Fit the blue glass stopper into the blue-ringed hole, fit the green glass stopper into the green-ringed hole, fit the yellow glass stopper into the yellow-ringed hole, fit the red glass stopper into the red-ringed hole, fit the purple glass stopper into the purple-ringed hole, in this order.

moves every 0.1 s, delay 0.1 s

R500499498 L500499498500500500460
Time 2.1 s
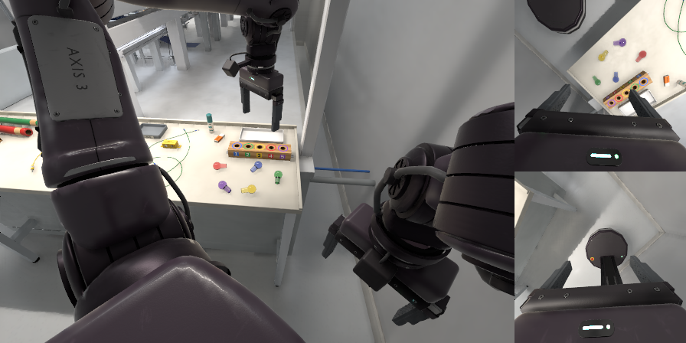C544 R540588278500600500563500423110e575491212 L503576377500600500436500577110e450499323

L500505502500504500460
L500515508499511501460
R500500499 L500525514499516501500
L501531518499517501460
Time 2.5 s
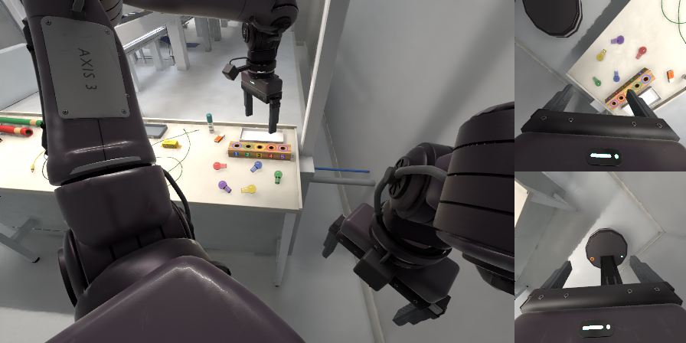C544 R540588278500600500564500423110e575491212 L503581380499600499446501584093e452500325

L500534519499517501464
L500535519499517501500e516518519
L500535518499517500500e515521520
L500535518499517500500
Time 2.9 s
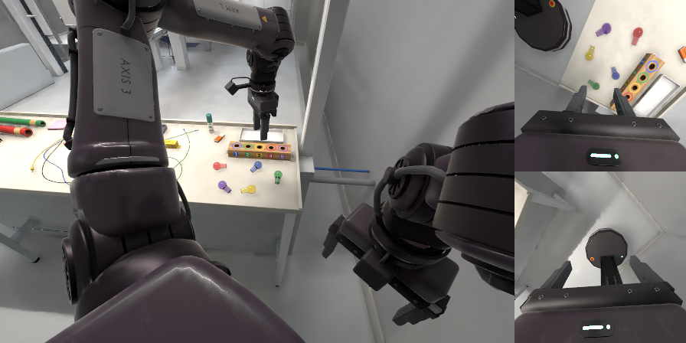C544 R540588278500600500564500423110e574492212 L503597389497600496470502595050e459506331

L500525513499526500500e516514512
L500509504499541498500e508506505
L500500499499550497500e503502501
R499499497 L499498497499553498500e503502501
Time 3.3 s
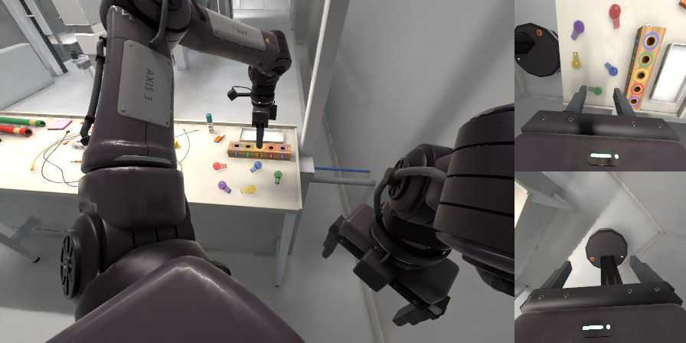C544 R540588278500600500564500423110e574491212 L503606394496600496519505598050e464511335

L499498498498553498500e504502502
L500499499498553498500e504501501
L500499499498553498500e504501501
L500499498498553498500e503501501
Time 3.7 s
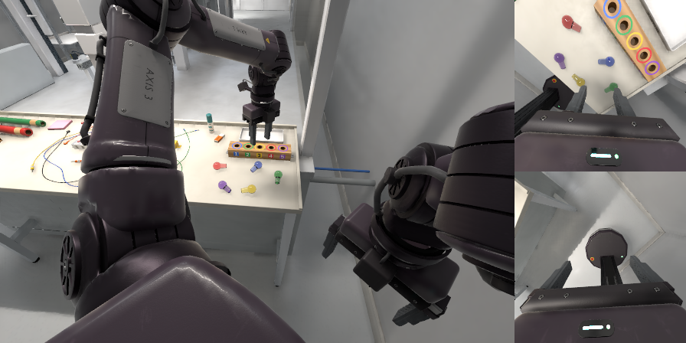C544 R540588278500600500564500423110e574491212 L504606394496600496585506553050e464511336

L500499498498553498500e502501501
L499499498498553498500e503501501
L500508503498544498500e507508506
L500524511498529499500e515517511
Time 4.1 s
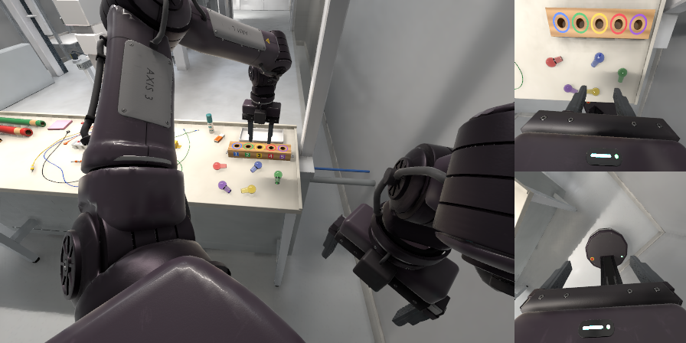C544 R540588278500600500564500423110e575492212 L504606394496600496597503476050e464511336

L500535517498519500500e522523514
L500537518498516500500
L501534514499516500500
L500530510499517500500
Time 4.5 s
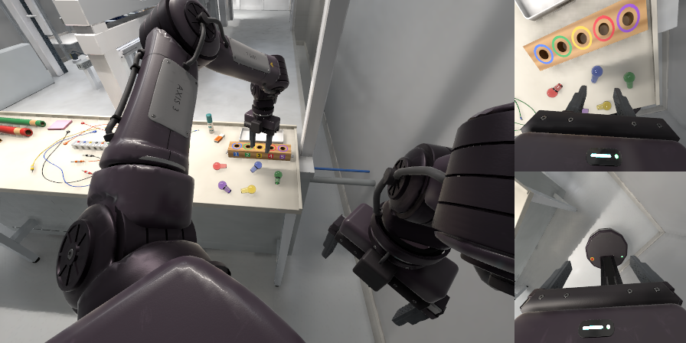C544 R540588278500600500564500423110e574492212 L504622402494600493585501447050e472519341

L499523506499515500500
L499515502499511500500
L500508500499507500500
hold
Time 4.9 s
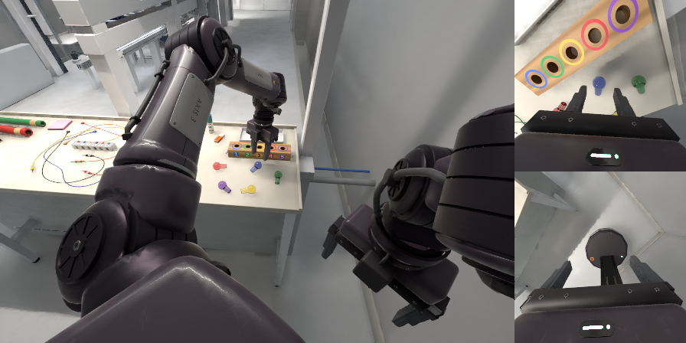C544 R540588278500600500564500423110e574491212 L504631405492599492572500431050e478526343

hold
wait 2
L499499498
L499498497
L499497496
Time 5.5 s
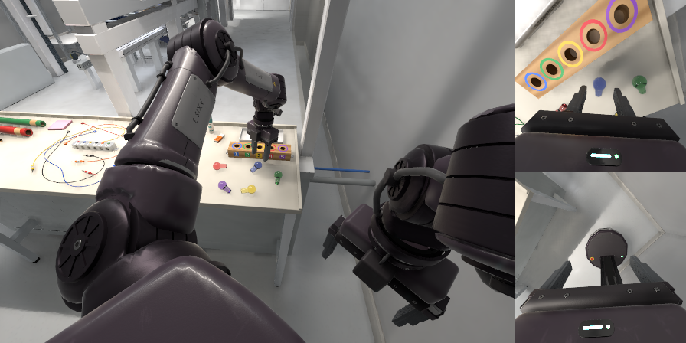C544 R540588278500600500564500423110e574491212 L504632405492599492572500430050e479527343

hold
hold
hold
L498510498
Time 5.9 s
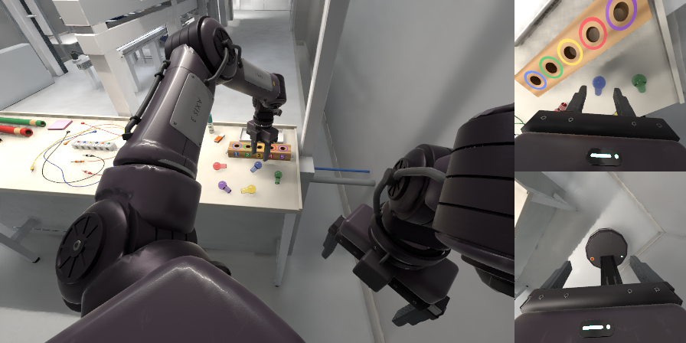C544 R540588278500600500564500423110e574492212 L503631404492599492572500430050e478526343

L497522498501499499500
L497524498
L498519498
L499513498
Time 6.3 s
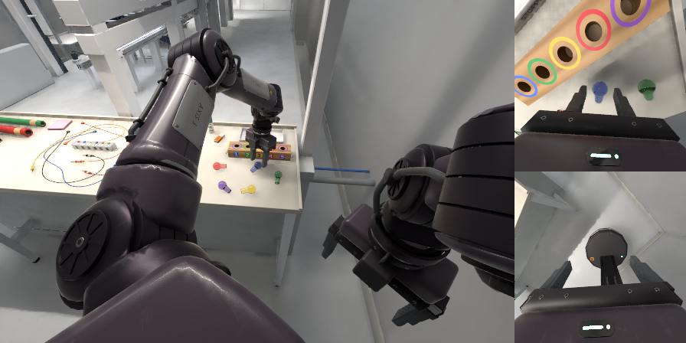C544 R540588278500600500564500423110e574492212 L502640404493599493572500431050e478531345

L499507498
hold
hold
L500499498500500500460
L500499498500500500460
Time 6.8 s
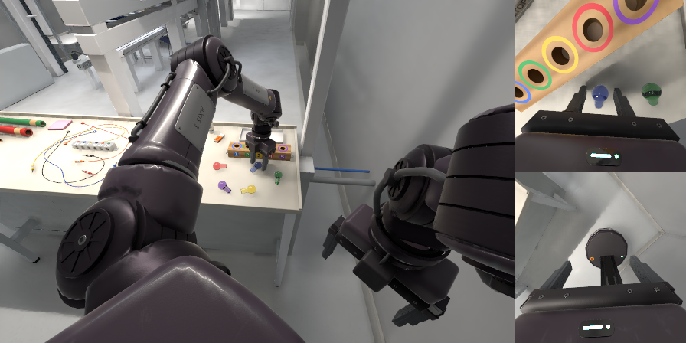C544 R540588278500600500564500423110e574492212 L502643404493599493572500431050e478533346

L500499498500500500460
hold
hold
L499499499500500500461
hold
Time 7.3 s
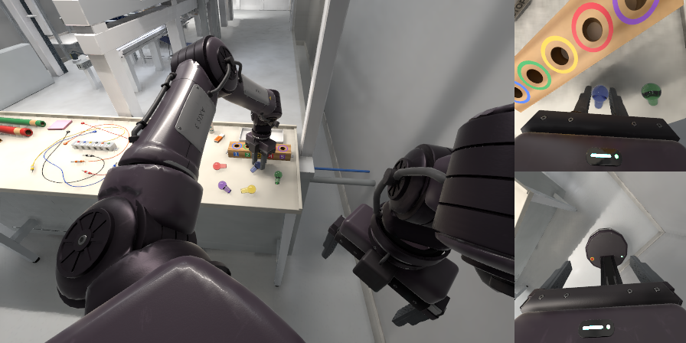C544 R540588278500600500564500423110e574492212 L502643404493599493572500431031e478533345

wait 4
L500499498
hold
hold
L500489498
L499480499502499500500
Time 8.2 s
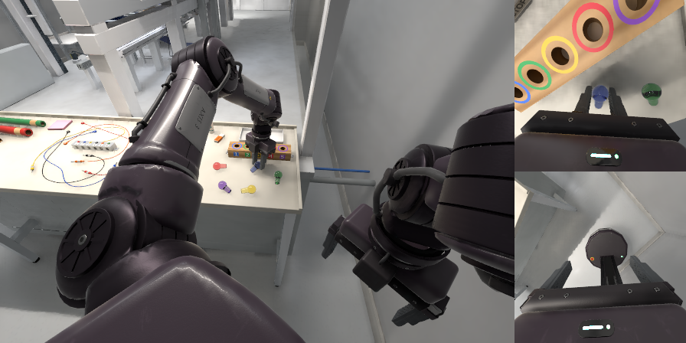C544 R540588278500600500564500423110e574492212 L502643404493599492572500431030e478533345

L498478501508497499500
L495482503513494498500
L493484506516493497500
L491486508516493496500
